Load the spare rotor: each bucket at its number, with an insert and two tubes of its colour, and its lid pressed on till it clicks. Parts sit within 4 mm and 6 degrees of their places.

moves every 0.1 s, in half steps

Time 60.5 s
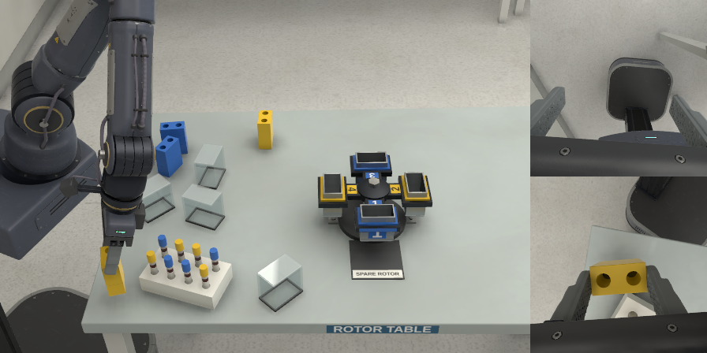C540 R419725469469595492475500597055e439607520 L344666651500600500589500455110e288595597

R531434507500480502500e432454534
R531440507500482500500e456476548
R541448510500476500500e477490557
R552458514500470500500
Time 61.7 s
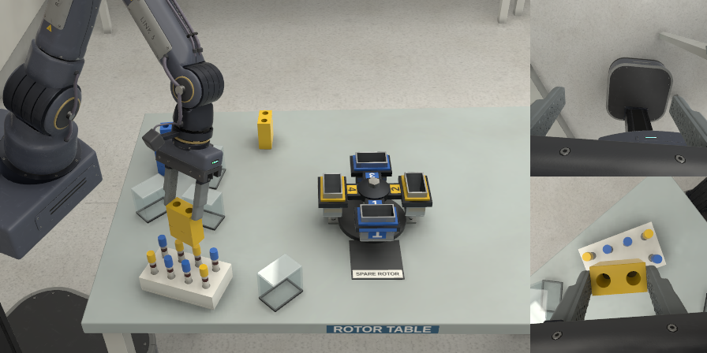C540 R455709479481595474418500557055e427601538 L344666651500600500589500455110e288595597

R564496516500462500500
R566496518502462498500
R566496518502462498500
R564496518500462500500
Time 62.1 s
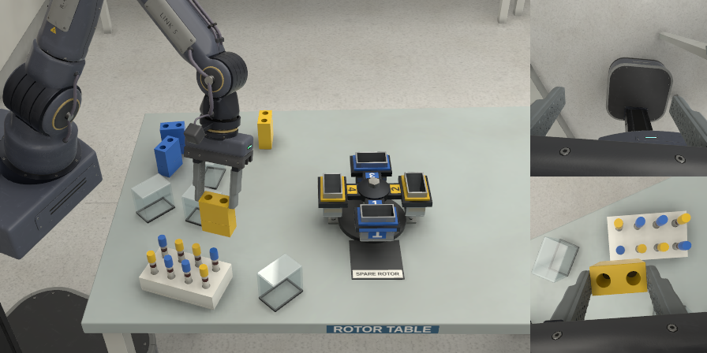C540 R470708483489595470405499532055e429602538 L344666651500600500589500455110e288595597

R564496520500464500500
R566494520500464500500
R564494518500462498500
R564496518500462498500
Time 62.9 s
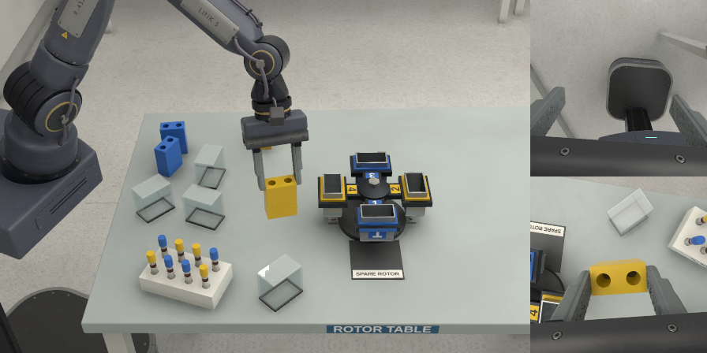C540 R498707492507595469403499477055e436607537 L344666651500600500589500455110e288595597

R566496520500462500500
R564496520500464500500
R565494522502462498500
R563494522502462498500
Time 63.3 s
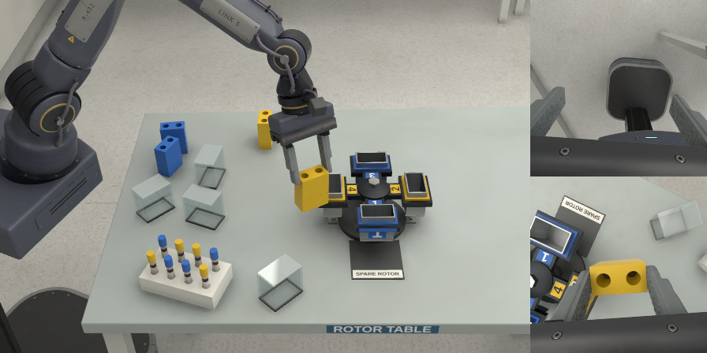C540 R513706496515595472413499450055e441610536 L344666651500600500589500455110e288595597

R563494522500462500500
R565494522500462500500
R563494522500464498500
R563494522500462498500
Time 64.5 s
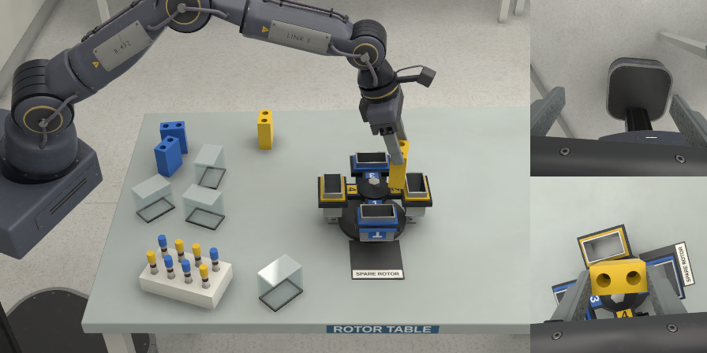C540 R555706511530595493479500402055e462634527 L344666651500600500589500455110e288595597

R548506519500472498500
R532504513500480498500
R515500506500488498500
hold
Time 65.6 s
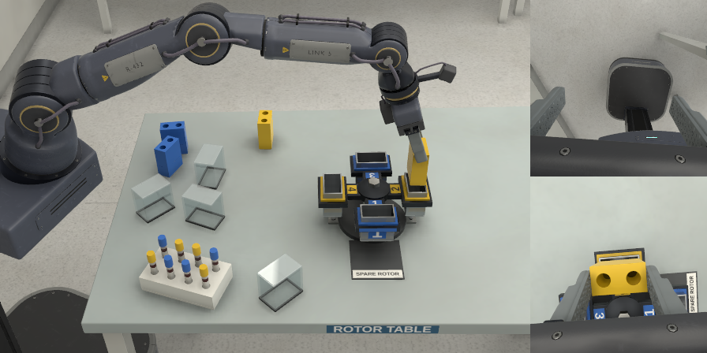C540 R563708515532595498496500400055e467646524 L344666651500600500589500455110e288595597

hold
hold
R496504499
R496514499502500498500
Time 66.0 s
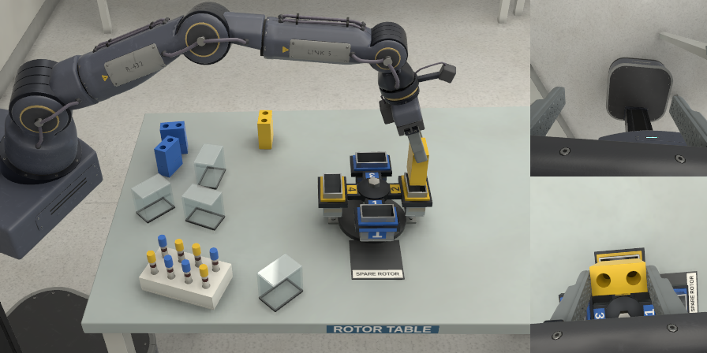C540 R563708515532595498496500400055e467645524 L344666651500600500589500455110e288595597

R498522500
R498526498
R496536499
R496544499
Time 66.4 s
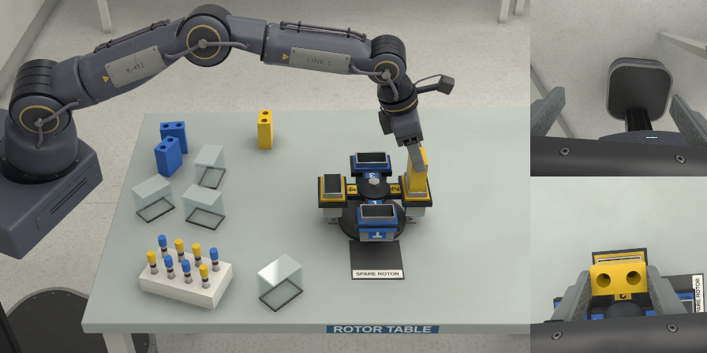C540 R563715514532595499496501400055e467647524 L344666651500600500589500455110e288595597

R496548499
R498546500
R498534500
R496522499
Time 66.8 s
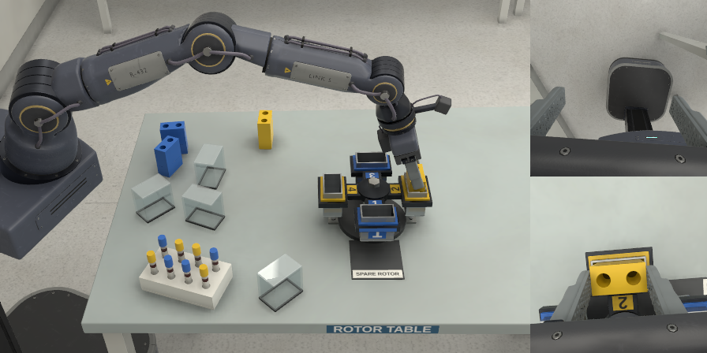C540 R563725515532595499496501400055e469651524 L344666651500600500589500455110e288595597

R496508499
hold
hold
R498498500500500500511
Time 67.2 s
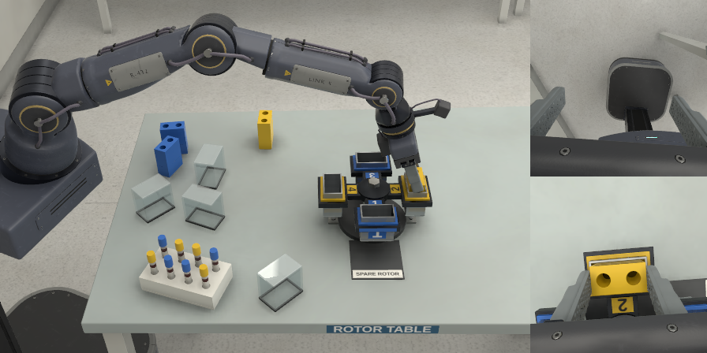C540 R563726515532595499496501400055e469651524 L344666651500600500589500455110e288595597

hold
hold
hold
hold
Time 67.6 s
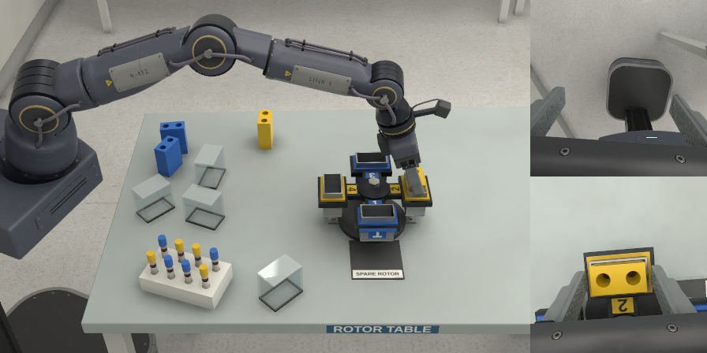C540 R563726515532595499496501400066e469652524 L344666651500600500589500455110e288595597

hold
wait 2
R496480499
R492462501500498500506
R476458511498492500500
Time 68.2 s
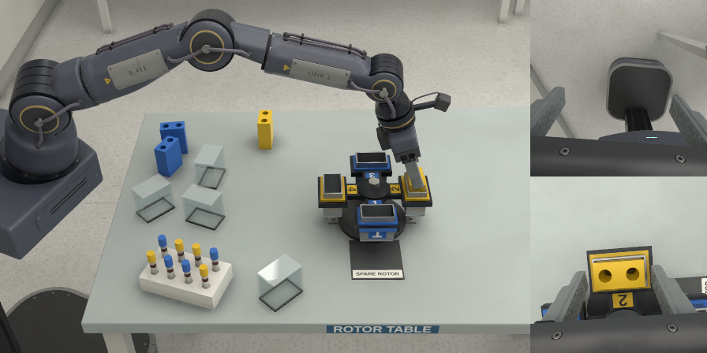C540 R563722515532595500497501400066e468649524 L344666651500600500589500455110e288595597

R456468522498484502500
R430478536499476504500
R410488545499468504500
R399492553499464504500
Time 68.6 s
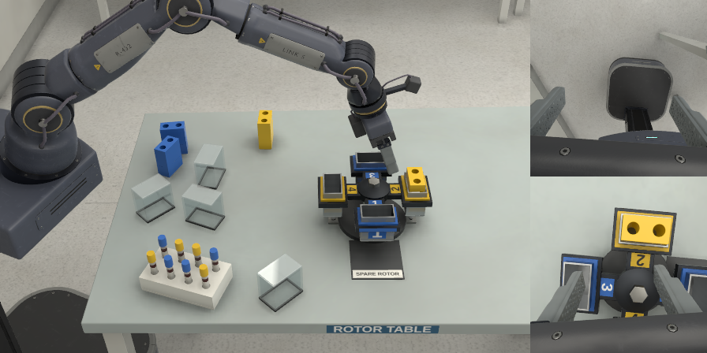C540 R547718523530595505516500401072e460631526 L344666651500600500589500455110e288595597

R395494555499462506500
R392494556499460506500
R393496555497460506500
R393496555497462506500
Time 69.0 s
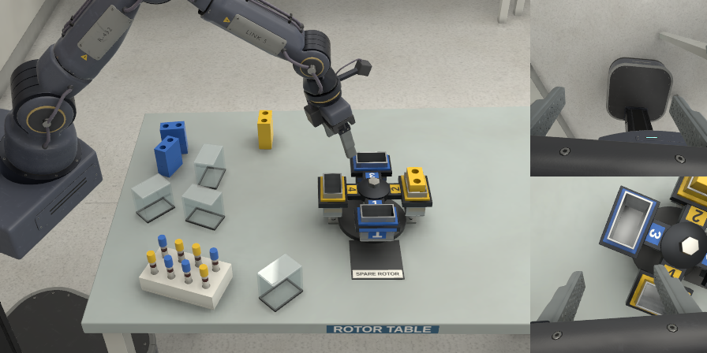C540 R525717535525596511544499410072e448616526 L344666651500600500589500455110e288595597

R393498553497462506500
R393498553499462506500
R393500553497462506500
R395502553497462506500
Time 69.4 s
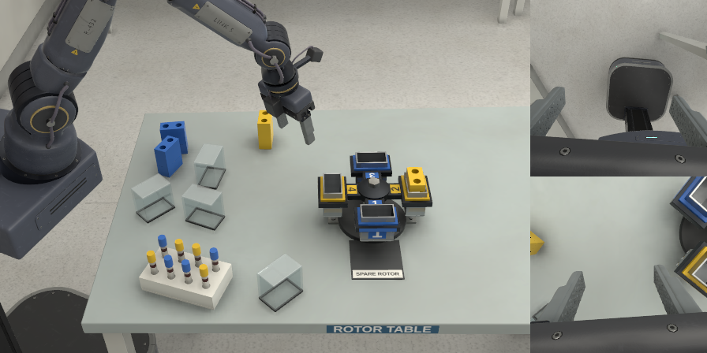C540 R503717547518597515567499426072e438607524 L344666651500600500589500455110e288595597

R395506555497460506500
R397508551497462504500
R395510551495462503500
R397510549495462503500
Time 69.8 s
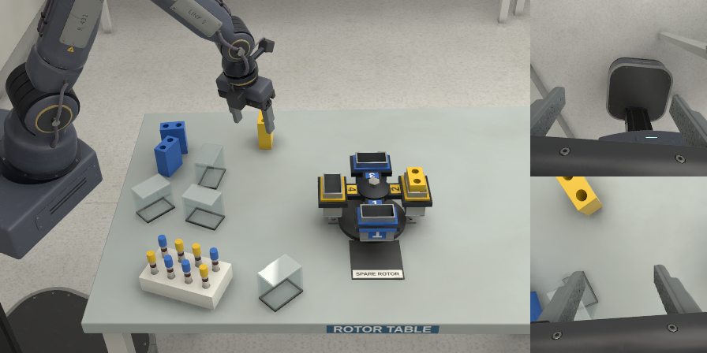C540 R481720558511598516586499449072e431602523 L344666651500600500589500455110e288595597

R397512551495462503500
R397514551497464504500
R397516549498464502500
R399518549496462501500
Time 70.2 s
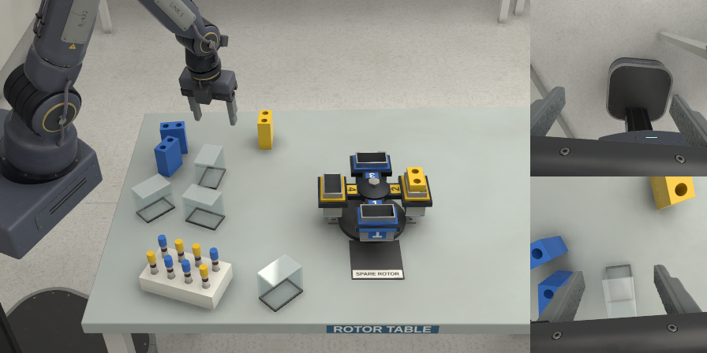C540 R459723569505599515597499474072e428600525 L344666651500600500589500455110e288595597

R397520551496462501500
R402518548496464501500
R409516543496466501500
R428514534496474501500
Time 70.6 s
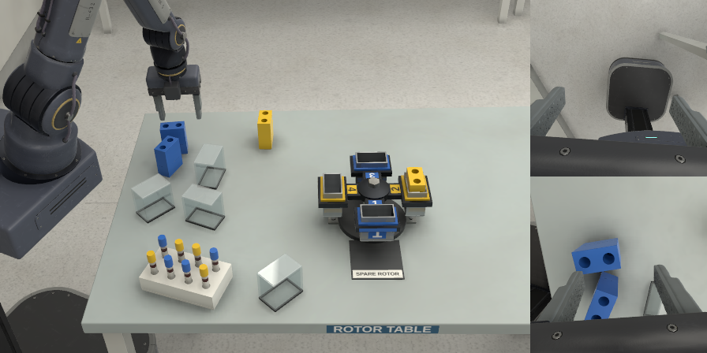C540 R439727579500599512600500500072e427601534 L344666651500600500589500455110e288595597

R452510521498484500500
R474504510500490500500
hold
hold
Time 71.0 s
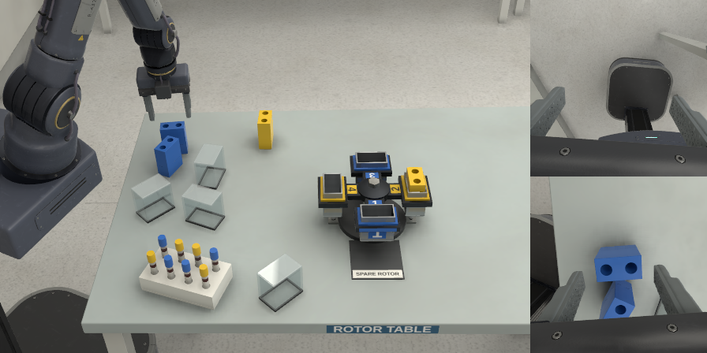C540 R434728581500599512600499506072e426601538 L344666651500600500589500455110e288595597

hold
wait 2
R500500500
hold
R500500498
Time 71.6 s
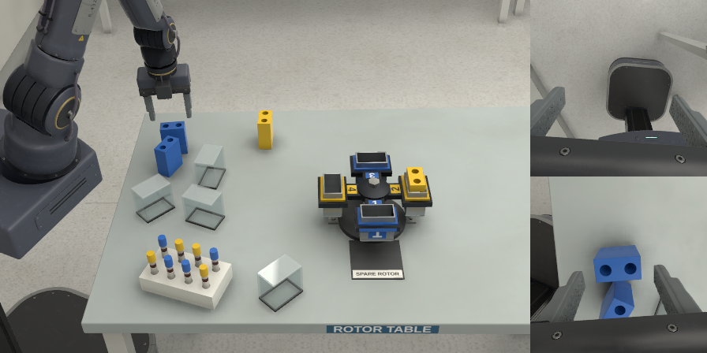C540 R435728582500599512600500506072e426601538 L344666651500600500589500455110e288595597

hold
hold
hold
R498508500
R496520499
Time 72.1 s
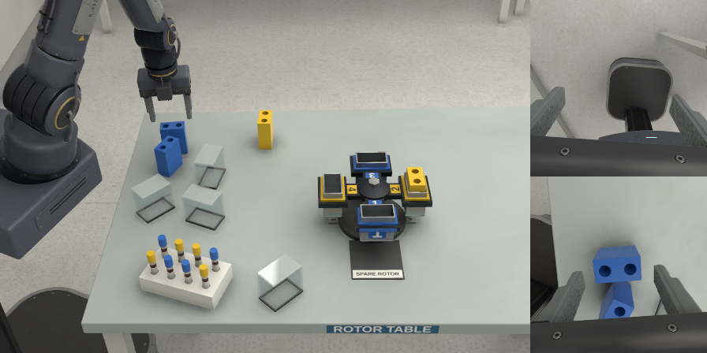C540 R435730582500599512600500506072e427601539 L344666651500600500589500455110e288595597

R496528499
R496530499502502500500
R498528498
R498522498500500500500
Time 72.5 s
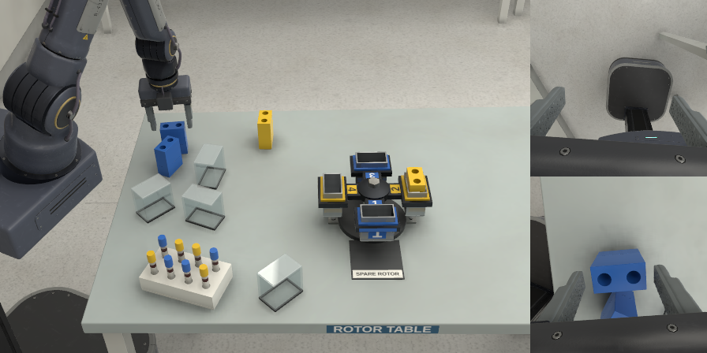C540 R434736581500599512600500505072e429604546 L344666651500600500589500455110e288595597

hold
R498502500
hold
R500500498500500500472
hold
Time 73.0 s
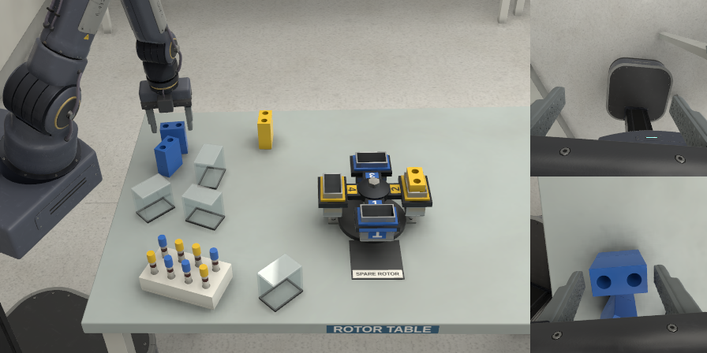C540 R434737582499599512600500506072e430605547 L344666651500600500589500455110e288595597

hold
hold
hold
hold
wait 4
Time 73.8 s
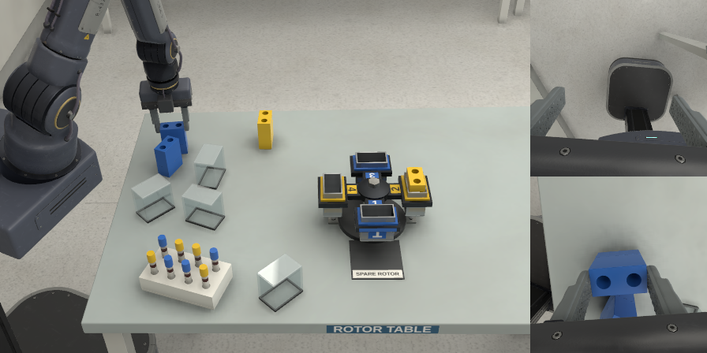C540 R434737582499599512600500506055e430606547 L344666651500600500589500455110e288595597

R500480498
R505460497
R513436492
R526416488
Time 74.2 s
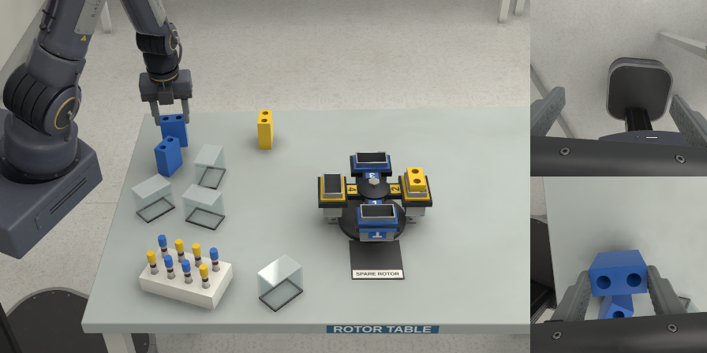C540 R436730581499599512600500506055e428602539 L344666651500600500589500455110e288595597

R539410482500502500500
R550420477
R567446470500502500500
R587470463
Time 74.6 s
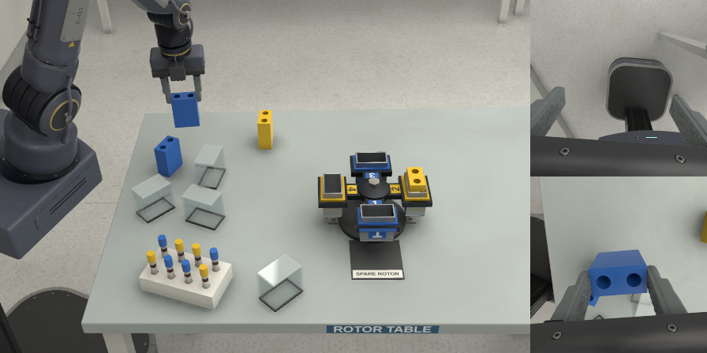C540 R446714576499599512600500504055e422598523 L344666651500600500589500455110e288595597

R599484458500502500500
R600490456500504498500
R598492456
R600492456500502498500
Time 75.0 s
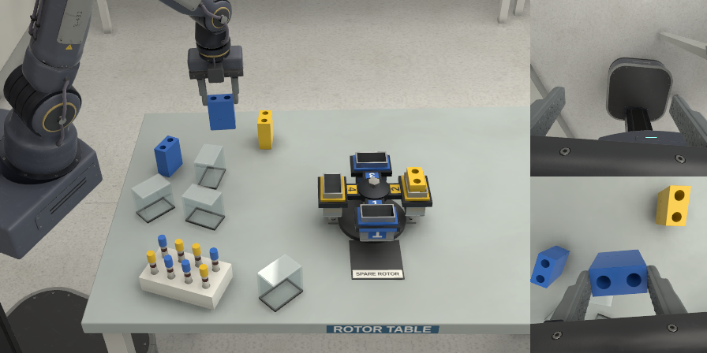C540 R468711568500599512600500503055e426599522 L344666651500600500589500455110e288595597

R599492458500502500500
R599490458500504500500
R598490456
R598490456498502498500
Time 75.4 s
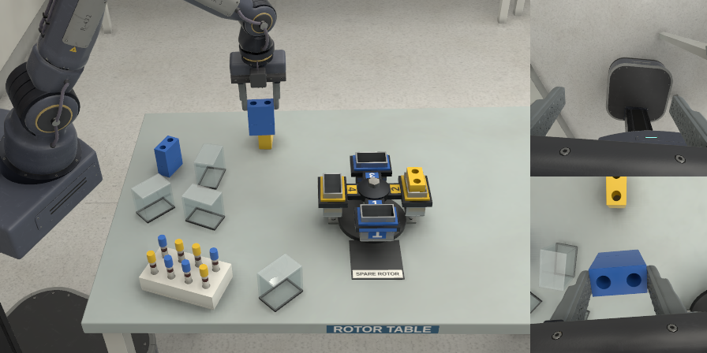C540 R490710559500599512600500501055e434604524 L344666651500600500589500455110e288595597

R597490458498502498500
R602490457500504498500
R598492456
R598490456500504500500
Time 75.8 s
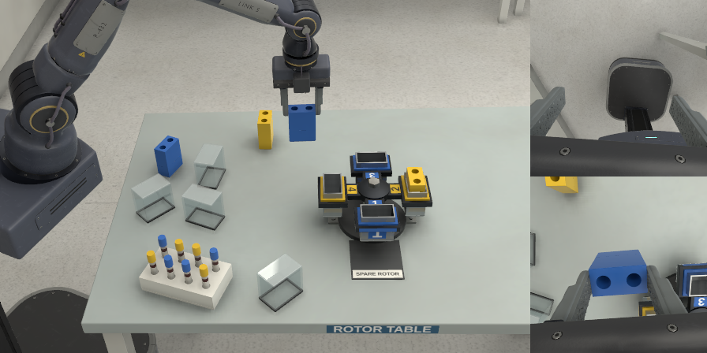C540 R511708550500599512600500499055e444612526 L344666651500600500589500455110e288595597

R599490458
R599492458500502498500
R597496460500502498500
R589500463500504498500
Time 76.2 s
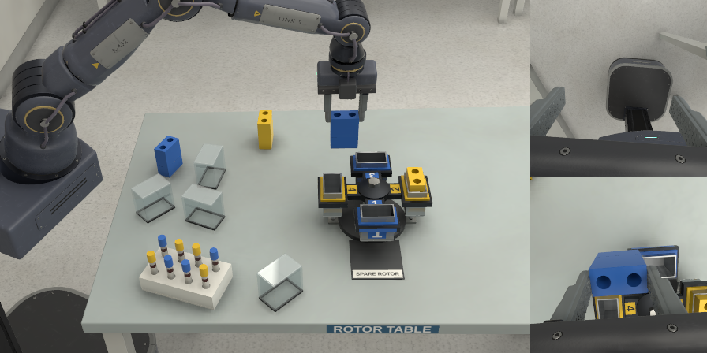C540 R533707541500599512600501497055e458627527 L344666651500600500589500455110e288595597

R567502470
R546502479
R524498491
hold
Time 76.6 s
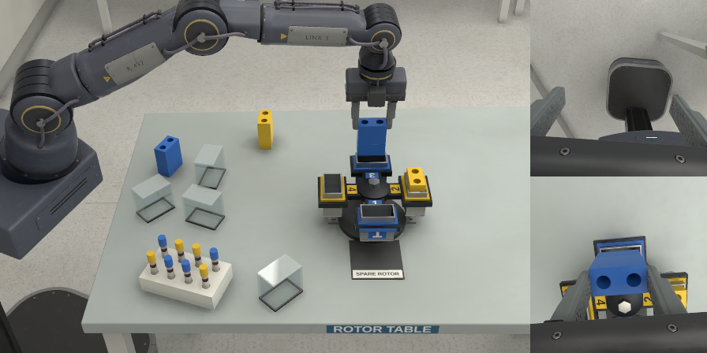C540 R544708536500599512600500496055e465642526 L344666651500600500589500455110e288595597

R498496500
hold
hold
hold
hold
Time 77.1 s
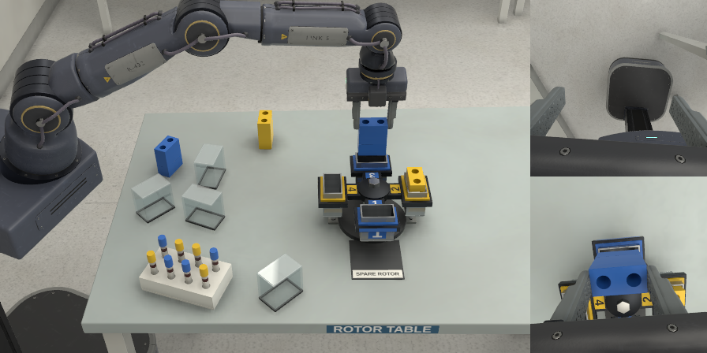C540 R544708536500599512600500496055e465642526 L344666651500600500589500455110e288595597

R494496499
hold
hold
R498496500
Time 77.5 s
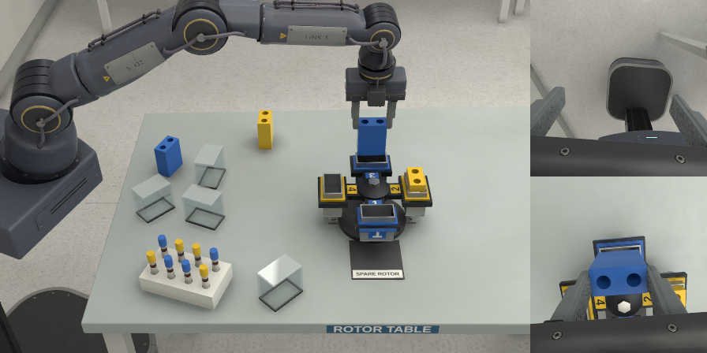C540 R543708536501599512600500496055e465641526 L344666651500600500589500455110e288595597

hold
R496498499
R498506498
R500516498
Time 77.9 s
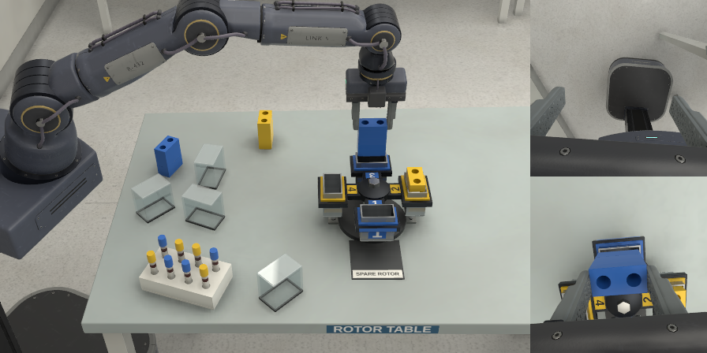C540 R544709536501599512600500496055e465641526 L344666651500600500589500455110e288595597

R500526498
R498530498
R496536499
R496542499
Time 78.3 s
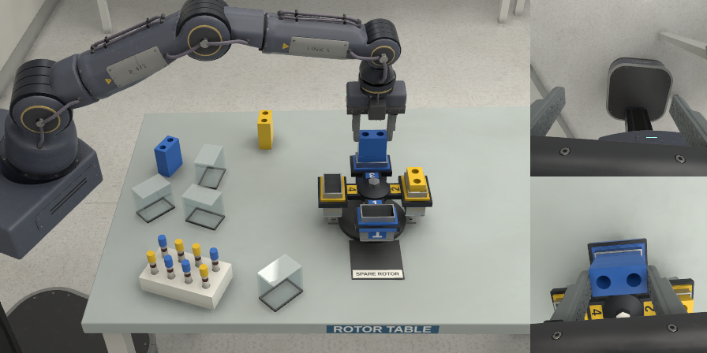C540 R544717536500599512600500496055e466644526 L344666651500600500589500455110e288595597

R496546499
R498544498
R496534499
R496522499
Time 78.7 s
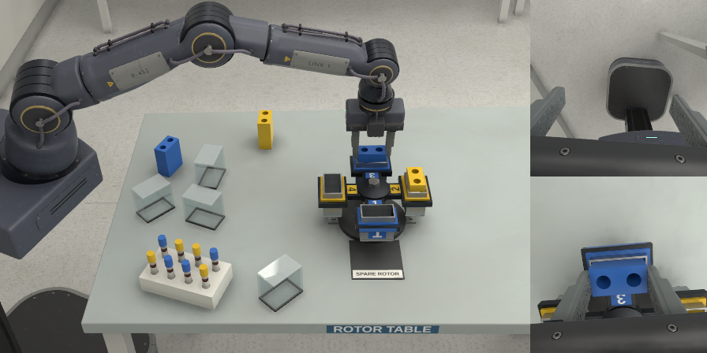C540 R544726536500599512600500496055e467647526 L344666651500600500589500455110e288595597

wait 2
R498498500
hold
R498498500500500500511
hold
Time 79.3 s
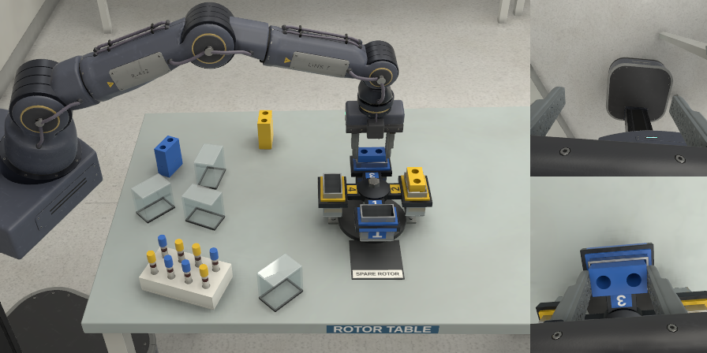C540 R544727536500599512600500496055e468648526 L344666651500600500589500455110e288595597

hold
hold
hold
hold
R496480499
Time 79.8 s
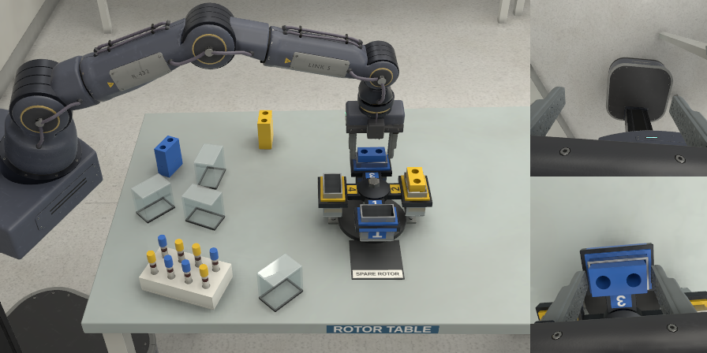C540 R544727536500599512600500496066e468648526 L344666651500600500589500455110e288595597

R494464501500500498480
R484460512498500498500
R468466525498500500500
R447476545496500501500e467436529
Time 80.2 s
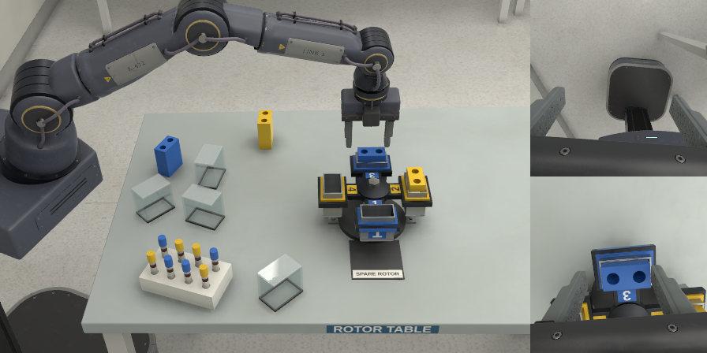C540 R541720539501599511600499496064e465640527 L344666651500600500589500455110e288595597

R430486560496502501500e458428536
R420492571496502501500
R421494567496502499500
R419500569494500499500
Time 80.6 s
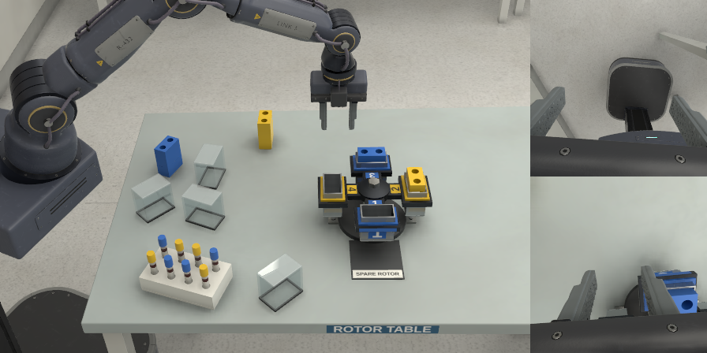C540 R525719553501600508600499494046e455626534 L344666651500600500589500455110e288595597

R417504570494500501500
R418510571496502501500
R421514569496502501500
R421518569496502501500
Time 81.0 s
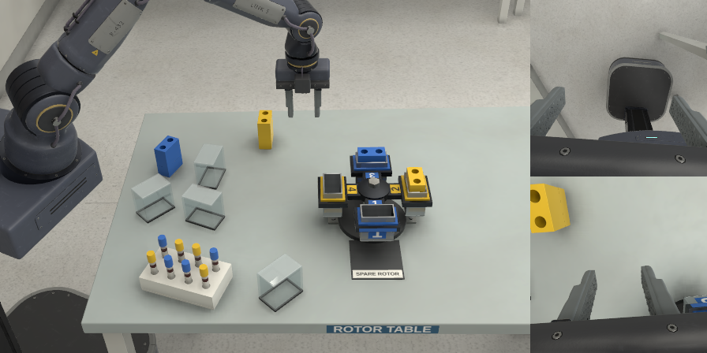C540 R508721568501600504600499493046e448618541 L344666651500600500589500455110e288595597

R423524567496502501500
R426526564496502501500
R430526560496500499500
R446520546496500499500
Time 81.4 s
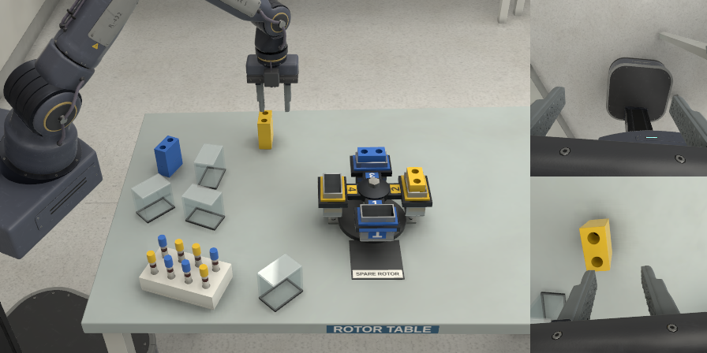C540 R493727582501600501600499492046e443616549 L344666651500600500589500455110e288595597

R463512529
R482506513
hold
hold
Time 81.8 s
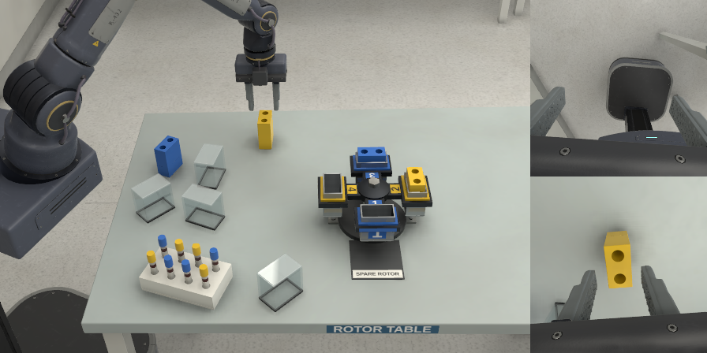C540 R488729586501600500600499492046e442616552 L344666651500600500589500455110e288595597

hold
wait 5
R498508498500502500500
R498520498
R498528498
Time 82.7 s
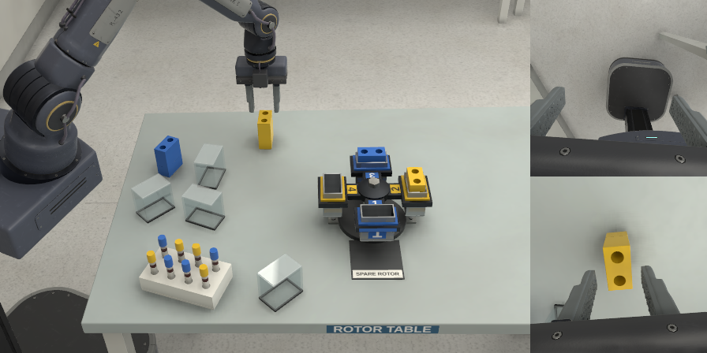C540 R488731586500600500600500491046e443617553 L344666651500600500589500455110e288595597

R498530498
R498526498502500502500
R498522498
R498512500500500500500
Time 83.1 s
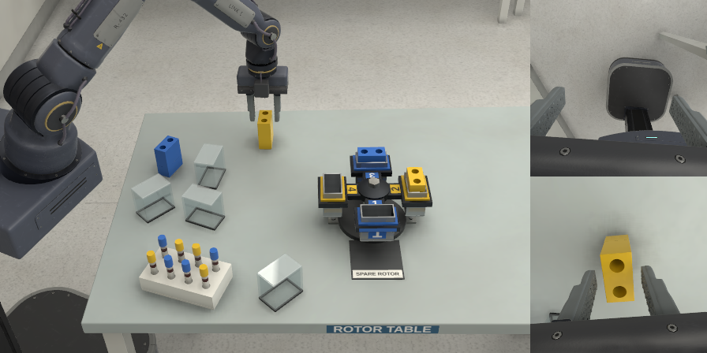C540 R488737586499600500600501491046e445621554 L344666651500600500589500455110e288595597

hold
hold
R498498498500500500472
hold
